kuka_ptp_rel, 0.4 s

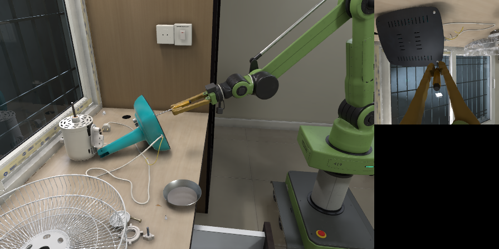R joints 69 19 129 -7 18 -3, 343 -811 192, 30 -90 -31, 91 36 -18, 10. Torso joints 14. Camera 1252 -644 606, -88 -12 -46, -13 99 0

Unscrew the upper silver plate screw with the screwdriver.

PTP_REL {A1 0.47, A2 -0.27, A3 -0.53, A4 2.69, A5 0.03, A6 -43.04}
GRIP(0.1)
